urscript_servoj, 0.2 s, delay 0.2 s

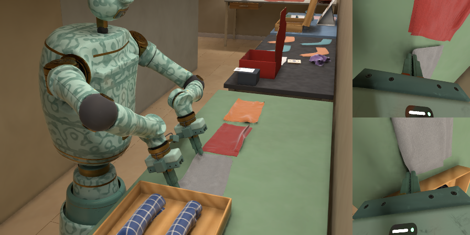R joints 102 44 -126 129 -158 76 -11, 423 -190 823, 37 1 -93, 93 1 37, 2. L joints 60 28 -79 121 74 -119 33, 423 72 824, 37 -2 -93, 93 -1 37, 2. Torso joints 288. Base. Camera 813 -1222 1512, -32 87 -38, 94 35 0
servoj([1.7741, 0.7683, -2.2070, 2.2527, -2.7544, 1.3235, -0.1892]) # right
rq_move(250) # right
servoj([1.0479, 0.4813, -1.3847, 2.1073, 1.2964, -2.0810, 0.5827]) # left
rq_move(250) # left
set_torso([0.288])
set_base([0.000, 0.000, 0.0000])

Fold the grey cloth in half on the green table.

servoj([1.7723, 0.7671, -2.2069, 2.2528, -2.7560, 1.3244, -0.1877]) # right
rq_move(215) # right
servoj([1.0463, 0.4776, -1.3918, 2.1114, 1.2849, -2.0899, 0.5934]) # left
rq_move(252) # left
set_base([0.000, 0.000, -0.0001])
